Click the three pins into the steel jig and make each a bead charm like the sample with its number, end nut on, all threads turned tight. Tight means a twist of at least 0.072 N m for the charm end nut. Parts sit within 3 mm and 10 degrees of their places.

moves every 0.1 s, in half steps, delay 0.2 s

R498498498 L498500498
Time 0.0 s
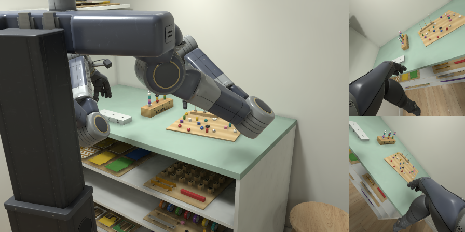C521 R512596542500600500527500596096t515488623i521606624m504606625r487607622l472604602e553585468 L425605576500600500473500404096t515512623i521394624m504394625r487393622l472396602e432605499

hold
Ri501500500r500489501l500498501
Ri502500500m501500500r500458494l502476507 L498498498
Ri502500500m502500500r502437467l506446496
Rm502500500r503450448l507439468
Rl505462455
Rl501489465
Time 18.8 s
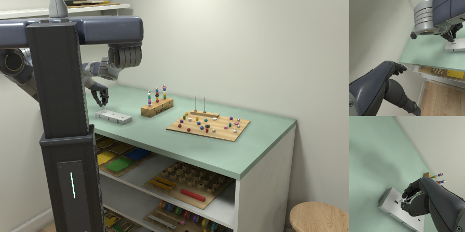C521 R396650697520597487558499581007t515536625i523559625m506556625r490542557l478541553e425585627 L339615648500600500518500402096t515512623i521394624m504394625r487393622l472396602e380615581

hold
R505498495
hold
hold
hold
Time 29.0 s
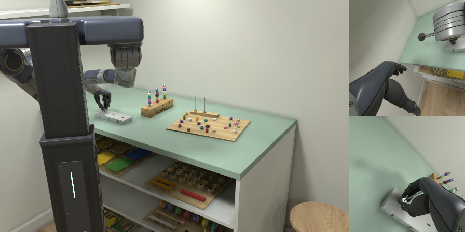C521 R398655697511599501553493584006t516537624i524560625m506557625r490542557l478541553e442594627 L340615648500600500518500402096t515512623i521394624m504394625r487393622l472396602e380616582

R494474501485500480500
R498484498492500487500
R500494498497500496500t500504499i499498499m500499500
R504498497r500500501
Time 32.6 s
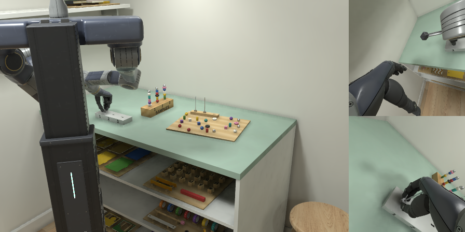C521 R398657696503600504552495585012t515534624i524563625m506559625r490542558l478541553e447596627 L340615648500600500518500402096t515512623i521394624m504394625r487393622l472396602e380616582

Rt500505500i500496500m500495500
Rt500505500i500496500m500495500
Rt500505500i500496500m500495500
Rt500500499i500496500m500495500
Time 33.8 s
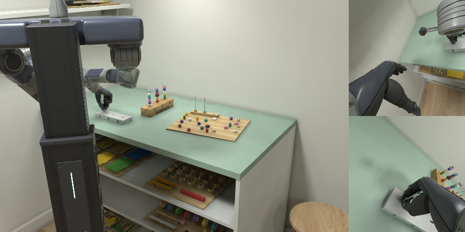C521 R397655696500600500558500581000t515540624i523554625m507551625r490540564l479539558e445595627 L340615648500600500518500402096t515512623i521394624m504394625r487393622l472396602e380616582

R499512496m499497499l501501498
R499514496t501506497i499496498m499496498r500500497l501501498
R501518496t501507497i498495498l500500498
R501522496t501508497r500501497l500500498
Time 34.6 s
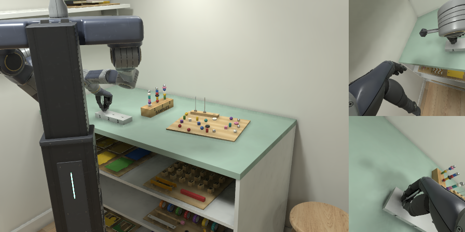C521 R397657697499600501558499581000t514541623i523553625m506549624r490541558l478540553e445595627 L340615648500600500518500402096t515512623i521394624m504394625r487393622l472396602e380615582

R499538496r500501499l500501499
R499540496
hold
Rr500502499
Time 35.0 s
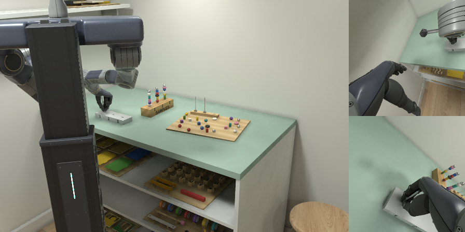C521 R397657697499600502558499581000t514541623i523553624m506549624r490542557l478542551e444595627 L340615647500600500518500402096t515512623i521394624m504394625r487393622l472396602e380615582

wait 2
R501528496
R501516496
R499508496
R499500494t501506498i499498499m500498499
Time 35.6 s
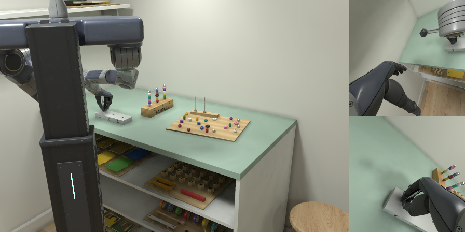C521 R397657697499600502558499581000t514541623i523553624m506549624r490543556l478542551e444596627 L340615648500600500518500402096t515512623i521394624m504394625r487393622l472396602e380616582

R499498494t500502500i500499500m500499500
R499500496t500499500i500501500m500501500
Rt500497500i500502500m500502500
Rt500496500i500503500m500504500
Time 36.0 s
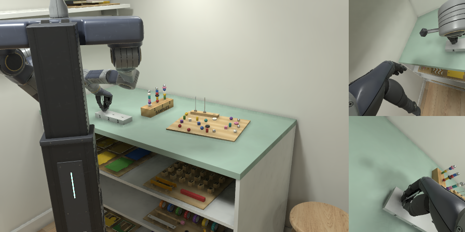C521 R397657697499600500558500581000t514541623i523554625m506550624r490543556l478542551e445596627 L339615648500600500518500402096t515512623i521394624m504394625r487393622l472396602e380616582

Rt500495500i500504500m500504500
Rt500495501i500507501m500511501r500498504l501498503
Rt500495501i500508501m500513501l500499503
Ri500507501m501510501r500498507l501498506
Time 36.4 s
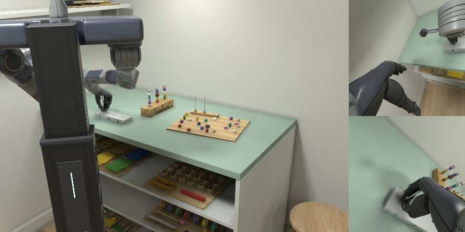C521 R397657696499600500558500581003t514536623i523557624m506553624r490543556l478542551e445596627 L339615648500600500518500402096t515512623i521394624m504394625r487393622l472396602e380615582

Ri500502500m501502501r500499504l500499504
Ri500498500m500498501r500499506l501499505
Rt501504499i500497499m500499499r500499503
Rt501503500i500497500m500497500r500500503
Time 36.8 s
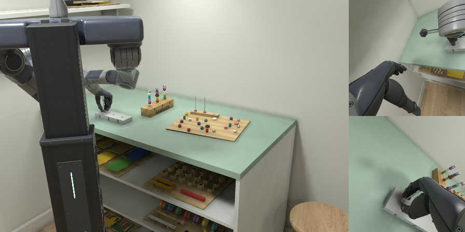C521 R397657696500600500558500581016t514533624i523564626m506564625r490541563l478540557e445596627 L339615648500600500518500402096t515512623i521394624m504394625r487393622l472396602e380615582

Rt500504500i500495500m500495500
Rm500496501
Rt500503500i500495500m500495500
Rt500503501i500501500m500495500
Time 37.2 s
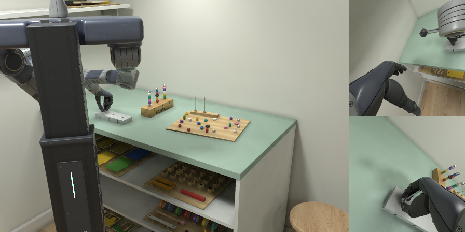C521 R397657696500600500558500581008t515536624i523559626m506559625r490540566l479539559e445596627 L339615648500600500518500402096t515512623i521394624m504394625r487393622l472396602e380616582

Rt500503501i500501500m500494500
Rt500499500m500494500
Rt501504498i500495499m500498498r500500499
R500502498t501507497i499493498m500498497r500500497l500500498
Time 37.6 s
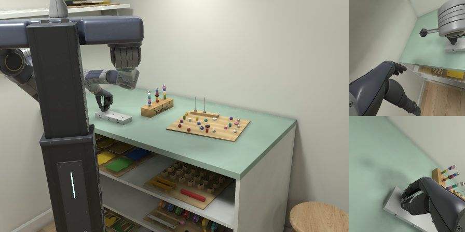C521 R397657696500600500558500581004t515538625i524559626m506555626r490540566l479539559e445596627 L340615648500600500518500402096t515512623i521394624m504394625r487393622l472396602e380616582

R500506498
R500508498t501507498m500497499r500500497l500500497
R500512498t501508498i499495499r500500497
R500516498t501509497m499496499l501501498
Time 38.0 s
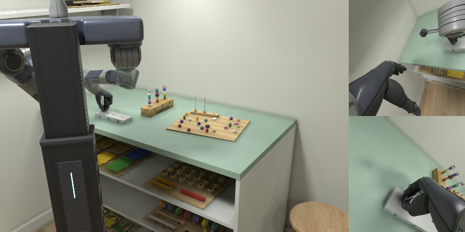C521 R397657696500600501558500581001t515539624i523556625m506553624r490540564l479539558e445596627 L340615648500600500518500402096t515512623i521394624m504394625r487393622l472396602e380615582

R502520498t501510496i499494498m499496498r500500497l501501498
R502524498t502511496l501501498
R501528496r500500497l500500498
R501530496l500500498
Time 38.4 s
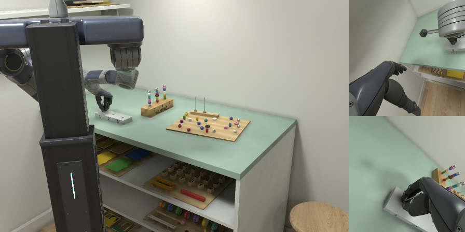C521 R397658697499600501558499581000t514539624i523554625m506552624r490540560l479540555e444596627 L340615648500600500518500402096t515512623i521394624m504394625r487393622l472396602e380615582

R501534496
R501538496r499501498l500501498
hold
hold
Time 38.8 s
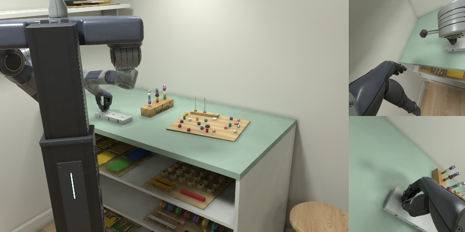C521 R397658697499600502558499581000t514539624i523554625m505552624r491540558l479540553e444596627 L340615647500600500518500402096t515512623i521394624m504394625r487393622l472396602e380615582

R503526495r500502499l500501499
R503514495
R503506495
R501500496
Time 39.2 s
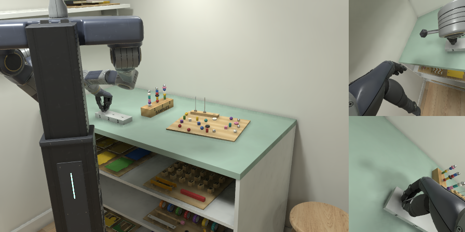C521 R397658697499600501558499581000t514539624i523554625m506552624r490542556l478542551e444596627 L340615648500600500518500402096t515512623i521394624m504394625r487393622l472396602e380615582

R501500496t502506498i500499499m500500499r500499502l500499501
Rt501498500i500504500m501505500r500499503l501498505
Rt501492501i500508501m501509501r500498508l501497506
Rt501491501i500508501m501509501r500499505l501498507
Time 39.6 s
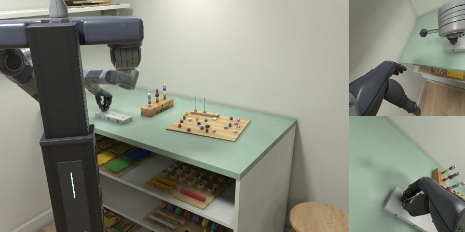C521 R397657696499600500558500581000t514540623i523554624m506553624r490543556l478542551e445596627 L339615648500600500518500402096t515512623i521394624m504394625r487393622l472396602e380616582

Rt501491501i500507501l500499504
Rt500496500i500502500m500502500r500500502
Rt500499500l500500501
Rt500501500r500499503
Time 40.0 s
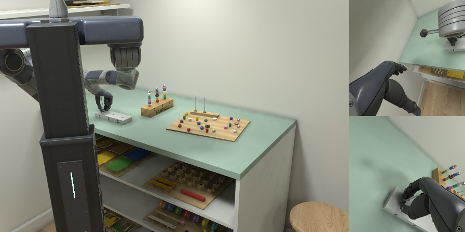C521 R397658696500600500558500581017t515531624i523563625m507563625r490541563l479539559e445596627 L339615648500600500518500402096t515512623i521394624m504394625r487393622l472396602e380615582

Rt500506499i500498499m500498499r500500501
Rt500502500i500498500m500498500r500500501
Rt500503500i500499500
Ri500499501m500498501
Rt500503500i500496500m500496500
